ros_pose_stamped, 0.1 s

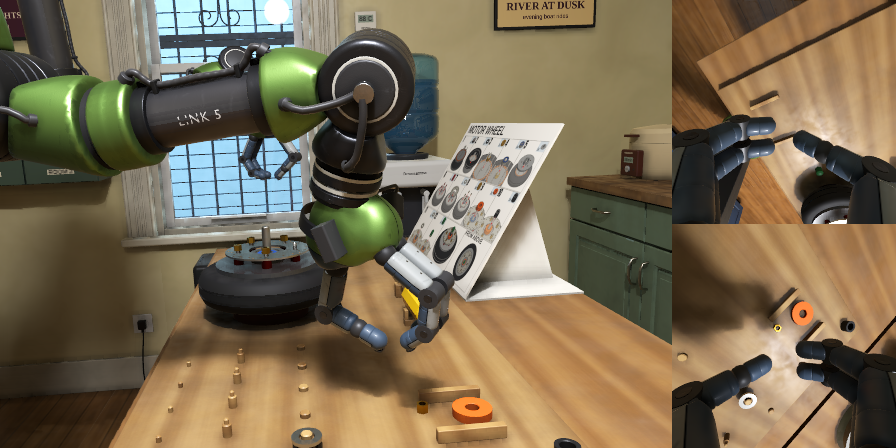R 575 -329 81, 34 -9 -94, 75 -58 33, 22, tips 0 -20 130, 12 19 131, -12 19 131. L 444 361 169, 0 0 -100, 87 -49 0, 16, tips 0 17 129, 12 -16 131, -12 -15 131. Base. Camera 486 -800 284, 7 98 -18, 100 -8 -4
right_pose: {position: {x: 0.5747, y: -0.3294, z: 0.0814}, orientation: {x: 0.879, y: 0.442, z: 0.133, w: 0.120}}
right_gripper: {position: 0.0217}
right_thumb: {thumb_x: 0.0000, thumb_y: -0.0199, thumb_z: 0.1298}
right_index: {index_x: 0.0115, index_y: 0.0191, index_z: 0.1306}
right_middle: {middle_x: -0.0115, middle_y: 0.0187, middle_z: 0.1306}
left_pose: {position: {x: 0.4444, y: 0.3605, z: 0.1692}, orientation: {x: -0.862, y: -0.507, z: 0.001, w: 0.000}}
left_gripper: {position: 0.0158}
left_thumb: {thumb_x: 0.0000, thumb_y: 0.0171, thumb_z: 0.1295}
left_index: {index_x: 0.0115, index_y: -0.0161, index_z: 0.1310}
left_middle: {middle_x: -0.0115, middle_y: -0.0154, middle_z: 0.1305}
base: {forward: 0.0000, left: 0.0000, turn_left: 0.000}

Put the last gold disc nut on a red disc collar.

right_pose: {position: {x: 0.5827, y: -0.3266, z: 0.0731}, orientation: {x: 0.923, y: 0.368, z: 0.091, w: 0.070}}
right_gripper: {position: 0.0215}
right_thumb: {thumb_x: 0.0000, thumb_y: -0.0200, thumb_z: 0.1297}
right_index: {index_x: 0.0115, index_y: 0.0192, index_z: 0.1306}
right_middle: {middle_x: -0.0115, middle_y: 0.0188, middle_z: 0.1305}
left_pose: {position: {x: 0.4442, y: 0.3606, z: 0.1693}, orientation: {x: -0.862, y: -0.507, z: 0.001, w: 0.000}}
left_gripper: {position: 0.0161}
left_thumb: {thumb_x: 0.0000, thumb_y: 0.0174, thumb_z: 0.1295}
left_index: {index_x: 0.0115, index_y: -0.0160, index_z: 0.1310}
left_middle: {middle_x: -0.0115, middle_y: -0.0154, middle_z: 0.1302}
base: {forward: -0.0001, left: 0.0001, turn_left: 0.000}
